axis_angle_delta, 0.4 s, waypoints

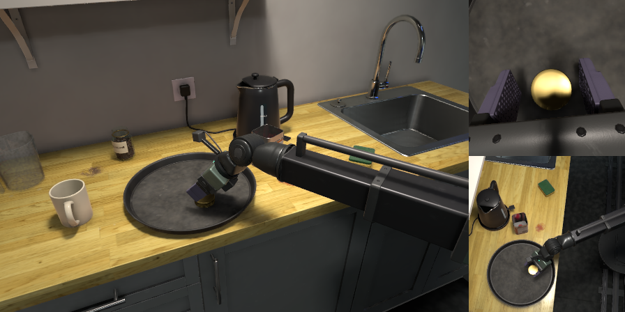R 708 459 55, 48 51 -71, 73 -68 0, 67. Base. Camera 25 611 552, 81 -29 -51, -36 -93 -3

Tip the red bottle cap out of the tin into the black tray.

position: 0.2 -2.3 1.2; rotation: 0.66 -0.64 -0.38 5.7; gripper: 9.4
base: 0.0 0.0 0.0
